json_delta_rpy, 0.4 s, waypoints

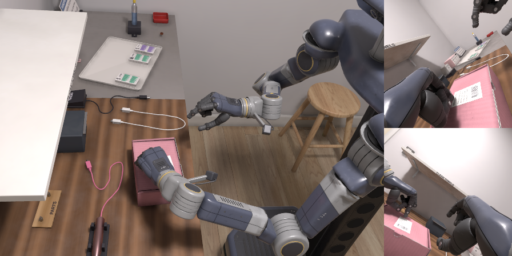R 457 -78 151, 80 8 -59, 59 5 81, 32, tips 15 14 124, 15 79 125, 6 43 74, -10 40 66, -21 39 60. L 594 30 81, 25 -53 -81, -35 73 -59, 0, tips 21 -44 80, 18 -47 124, 6 -44 75, -10 -40 67, -22 -39 60. Base. Camera 622 748 904, -13 -72 -68, -99 9 10

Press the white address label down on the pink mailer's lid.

{"right": {"position": {"x": -5.4, "y": -34.7, "z": 14.0}, "rotation": {"roll": -0.1, "pitch": -0.3, "yaw": -0.1}, "thumb": {"thumb_x": 0.4, "thumb_y": -0.1, "thumb_z": 0.0}, "index": {"index_x": 0.0, "index_y": 0.1, "index_z": 0.0}, "middle": {"middle_x": -0.1, "middle_y": 0.0, "middle_z": -1.4}, "ring": {"ring_x": 0.0, "ring_y": 0.2, "ring_z": 0.0}, "little": {"little_x": 0.3, "little_y": 0.0, "little_z": 0.0}}, "left": {"position": {"x": 0.1, "y": 0.4, "z": -12.8}, "rotation": {"roll": 0.0, "pitch": 0.0, "yaw": -0.5}, "thumb": {"thumb_x": 0.0, "thumb_y": -0.2, "thumb_z": -0.1}, "index": {"index_x": -0.1, "index_y": -0.3, "index_z": 0.1}, "middle": {"middle_x": 0.0, "middle_y": 0.2, "middle_z": 0.3}, "ring": {"ring_x": 0.1, "ring_y": 0.4, "ring_z": 0.2}, "little": {"little_x": 0.6, "little_y": 0.1, "little_z": 0.4}}, "base": {"forward": 0.0, "left": -0.3, "turn_left": 0.0}}
